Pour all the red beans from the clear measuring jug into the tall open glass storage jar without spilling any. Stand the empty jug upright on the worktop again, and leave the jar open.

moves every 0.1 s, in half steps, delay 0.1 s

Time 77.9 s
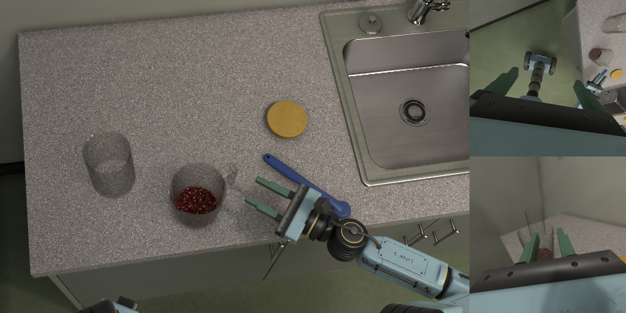C567 R538809357415505553552489584036e651800290 L481716263501600500534499594110e513684200

R513550499486530498500e478532457
R503550503486532498500e470534472
R493544511486530498500e462536488
R487536519486526498500
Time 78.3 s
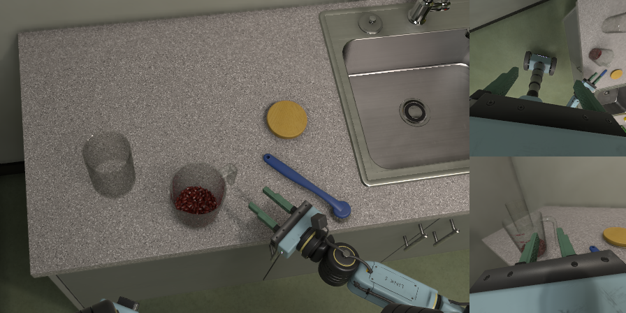C567 R541820357430512571571497571036e644807283 L481716263501600500534499594110e513684200

R488524524490520499500
R490510522494512498500
R495504513
hold
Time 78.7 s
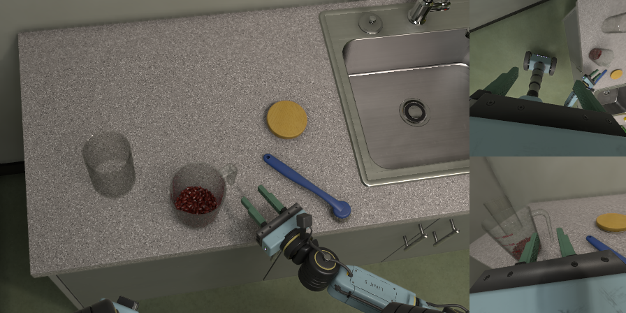C567 R538824362440517578579500561036e639811286 L480716263501600500534499594110e513684200

hold
hold
R494504507
R486510515
